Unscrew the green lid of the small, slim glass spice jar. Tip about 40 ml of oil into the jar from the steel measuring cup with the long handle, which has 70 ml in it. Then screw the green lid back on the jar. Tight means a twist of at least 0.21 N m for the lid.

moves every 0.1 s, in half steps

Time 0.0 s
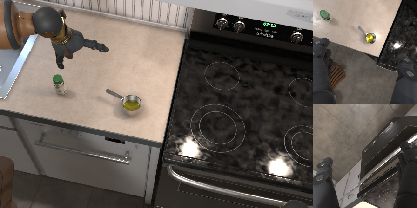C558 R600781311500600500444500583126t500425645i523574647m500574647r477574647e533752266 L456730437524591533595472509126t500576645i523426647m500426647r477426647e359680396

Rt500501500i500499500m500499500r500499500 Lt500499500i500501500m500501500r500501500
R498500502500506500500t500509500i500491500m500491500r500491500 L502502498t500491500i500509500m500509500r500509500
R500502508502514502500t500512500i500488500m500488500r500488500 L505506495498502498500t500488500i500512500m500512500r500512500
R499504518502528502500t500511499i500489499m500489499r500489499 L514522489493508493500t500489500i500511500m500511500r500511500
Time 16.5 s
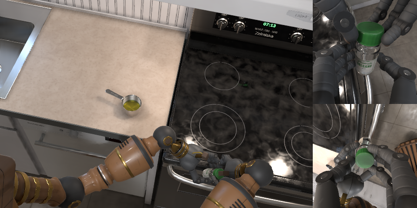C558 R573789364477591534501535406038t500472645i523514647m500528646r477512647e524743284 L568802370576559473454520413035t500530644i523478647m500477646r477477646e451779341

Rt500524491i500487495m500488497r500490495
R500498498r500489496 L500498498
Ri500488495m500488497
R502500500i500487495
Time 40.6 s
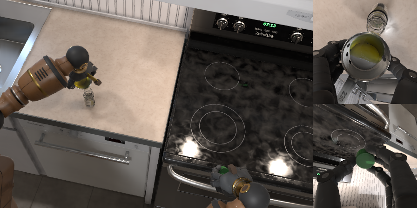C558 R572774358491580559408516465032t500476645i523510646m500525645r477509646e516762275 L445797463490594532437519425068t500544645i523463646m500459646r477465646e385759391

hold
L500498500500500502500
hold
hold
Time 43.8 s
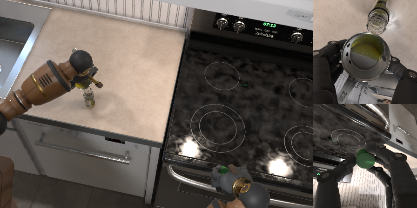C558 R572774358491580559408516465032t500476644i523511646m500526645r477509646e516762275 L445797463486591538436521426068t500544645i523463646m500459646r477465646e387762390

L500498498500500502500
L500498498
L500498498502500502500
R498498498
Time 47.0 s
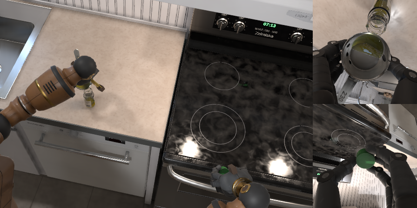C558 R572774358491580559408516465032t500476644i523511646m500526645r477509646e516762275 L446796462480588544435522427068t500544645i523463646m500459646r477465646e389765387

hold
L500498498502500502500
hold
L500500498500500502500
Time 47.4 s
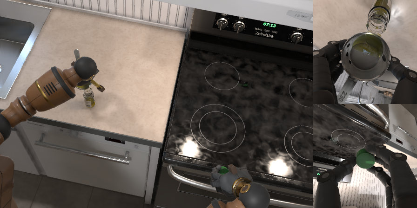C558 R572774358491580559408516465032t500476644i523511646m500526645r477509646e516762275 L446796462479587545435522428068t500544645i523463646m500459646r477465646e390766387

L500500498502500502500
L500498498502500502500
L500498498502500502500
hold
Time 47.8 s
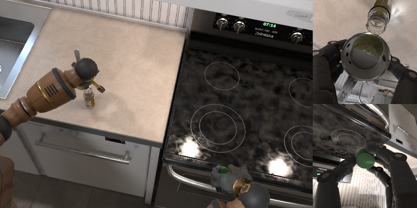C558 R572774358491580559408516465032t500476644i523511646m500526645r477509646e516762275 L446796462478586547434523428068t500544645i523463646m500459646r477465646e390766386

L500498500502500502500
L500498500
L502498498502500502500
hold
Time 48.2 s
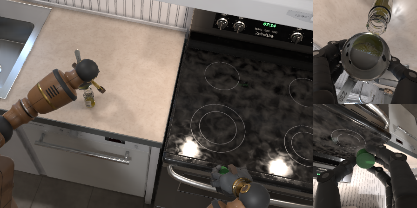C558 R572774358491580559408516465032t500476644i523511646m500526645r477509646e516762275 L446796462478585548434523428068t500544645i523463646m500459646r477465646e391767386

L500498498502500502500
L500498498503500504500
hold
hold
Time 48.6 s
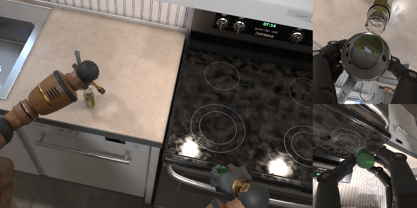C558 R572774358491580559408516464032t500476644i523511646m500526645r477509646e515762275 L445796461476584549434523428068t500544645i523463646m500459646r477465646e391768385

L502498500502500502500
L504498499
L504498499502500502500
hold
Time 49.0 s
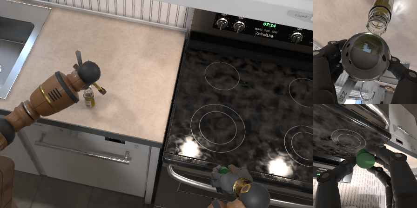C558 R573774358491580559408516465032t500476644i523511646m500526645r477509646e516762275 L446796462475583550434523429068t500544645i523463646m500459646r477465646e392769385

L498498498502500502500
hold
hold
hold
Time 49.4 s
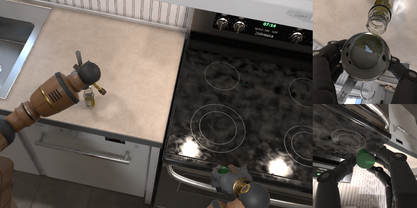C558 R572774358491580559408516465032t500476644i523511646m500526645r477509646e516762275 L446796462475582551433523429068t500544645i523463646m500459646r477465646e393769384

hold
hold
hold
hold
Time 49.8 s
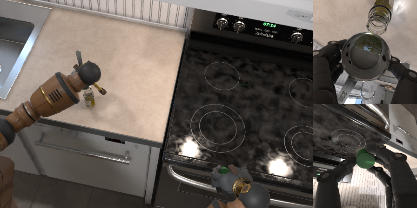C558 R572774358491580559408516465032t500476644i523511646m500526645r477509646e516762275 L446796462475582551433523429068t500544645i523463646m500459646r477465646e393769384

hold
hold
hold
hold
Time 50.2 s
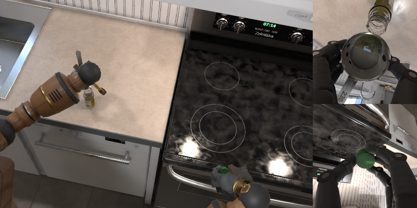C558 R572774358491580559408516465032t500476644i523511646m500526645r477509646e516762275 L446796462475582551433523429068t500544645i523463646m500459646r477465646e393769384

hold
hold
hold
hold
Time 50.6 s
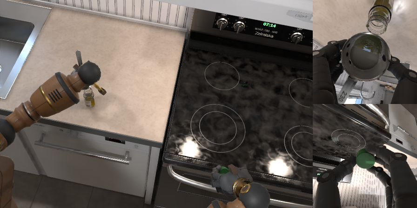C558 R572774358491580559408516465032t500476644i523511646m500526645r477509646e516762275 L446796462475582551433523429068t500544645i523463646m500459646r477465646e393769384

hold
hold
L498498498498500498500
L496498501493500495500
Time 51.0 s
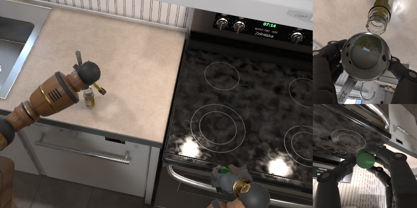C558 R572774358491580559408516465032t500476644i523511646m500526645r477509646e516762275 L446796461475583549434523429068t500544645i523463646m500459646r477465646e392769385

L494498503490500490500
L495500505485500487500
L495502505481500483500
R498498498 L494500503478500482500
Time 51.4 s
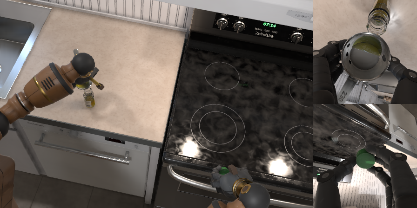C558 R572774357491580559408516465032t500476644i523511646m500526645r477509646e516762275 L446797462485591539436521426068t500544645i523463646m500459646r477465646e388763389

L494498503478500482500
L493498505478500482500
L493500507480500481500
L492500510481500483500
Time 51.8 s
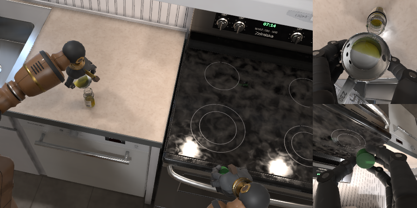C558 R572774358491580559408516465032t500476644i523511646m500526645r477509646e516762275 L444797463497597524438517423068t500544645i523463646m500459646r477465646e383756393

L490498510481500485500
L491498508485500487500
L495500505490500490500
hold
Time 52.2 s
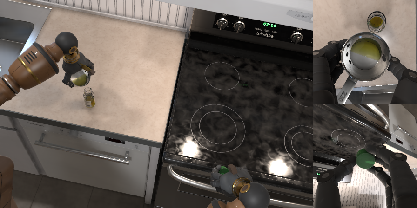C558 R572774358491580559408516465032t500476644i523511646m500526645r477509646e516762275 L443797465506599514440514421068t500544645i523463646m500459646r477465646e381752395

hold
hold
Rt500528487i500487494m500481494
hold
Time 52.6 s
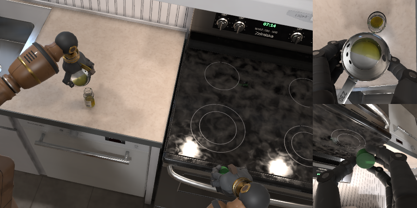C558 R572774358491580559408516465032t500476644i523511646m500526645r477509646e516762275 L443797465506599514440514421068t500544645i523463646m500459646r477465646e381752396

hold
hold
hold
hold
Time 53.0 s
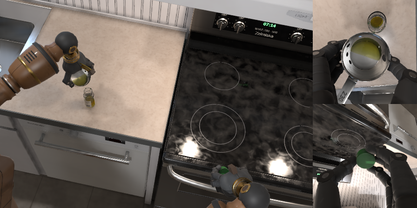C558 R572774358491580559408516465032t500477644i523511646m500526645r477510646e516762275 L443797465506599514440514421068t500544645i523463646m500459646r477465646e381752396

hold
hold
hold
R498498498 L498498498
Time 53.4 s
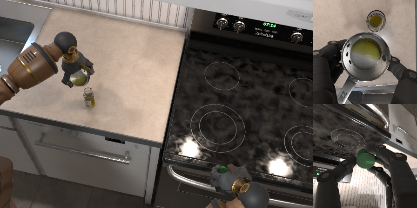C558 R572774358491580559408516464032t500477644i523511646m500526645r477510646e516762275 L442797465506599514440514421068t500544645i523463646m500459646r477465646e381752395

R502500498 L504498499
R504500497
hold
hold
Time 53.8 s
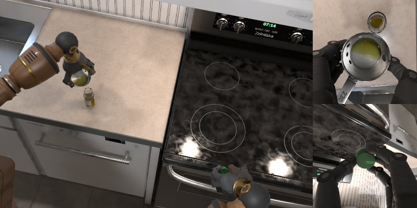C558 R573774358491580559408516465032t500477644i523511646m500526645r477510646e516762275 L443797465505599514440514422068t500544645i523463646m500459646r477465646e381752395

hold
hold
hold
R498500502
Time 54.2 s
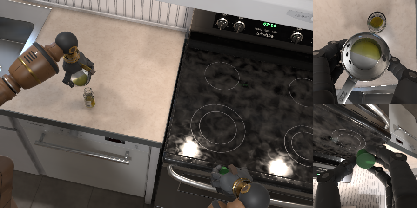C558 R572774358491580559408516465032t500477644i523511646m500526645r477510646e516762275 L443797465506599514440514422068t500544645i523463646m500459646r477465646e381752396

hold
hold
hold
R500498498
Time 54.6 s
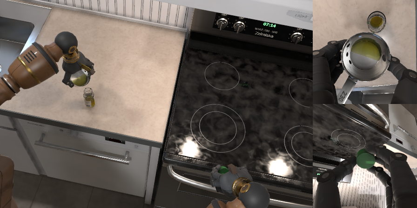C558 R572774358491580559408516465032t500477644i523511646m500526645r477510646e516762275 L443797465506599514440514421068t500544645i523463646m500459646r477465646e381751396

L500500500
hold
hold
hold
